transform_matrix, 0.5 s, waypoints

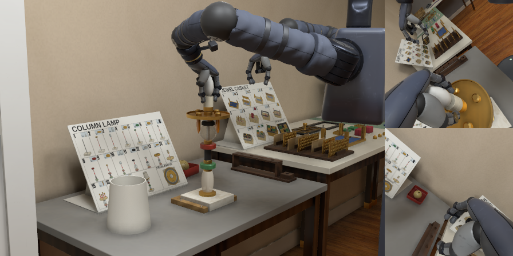R 432 -208 388, 0 0 -100, 98 -21 0, 44, tips 15 18 125, 24 77 126, 7 77 126, -10 40 66, -22 39 59. L 484 122 357, -1 1 -100, 22 97 1, 34, tips 15 -22 125, 24 -72 126, 6 -71 125, -10 -40 64, -22 -40 59. Base. Camera -208 1562 560, 45 -87 -19, -89 -46 0
right matrix: 0.214 0.977 0.001 0.432 0.977 -0.214 -0.002 -0.208 -0.002 0.001 -1.000 0.388; gripper: 0.044; thumb: 0.015 0.018 0.125; index: 0.024 0.077 0.126; middle: 0.007 0.077 0.126; ring: -0.010 0.040 0.066; little: -0.022 0.039 0.059
left matrix: -0.975 0.224 -0.007 0.484 0.224 0.975 0.009 0.122 0.009 0.007 -1.000 0.357; gripper: 0.034; thumb: 0.015 -0.022 0.125; index: 0.024 -0.072 0.126; middle: 0.006 -0.071 0.125; ring: -0.010 -0.040 0.064; little: -0.022 -0.040 0.059
base: 0.000 0.000 0.000

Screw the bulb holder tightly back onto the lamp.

right matrix: 0.214 0.977 0.001 0.432 0.977 -0.214 -0.003 -0.209 -0.002 0.002 -1.000 0.388; ring: -0.010 0.040 0.065; little: -0.021 0.039 0.059
left matrix: -0.817 -0.577 -0.002 0.483 -0.577 0.817 0.006 0.120 -0.002 0.007 -1.000 0.358; gripper: 0.035; index: 0.024 -0.071 0.126; ring: -0.010 -0.040 0.066
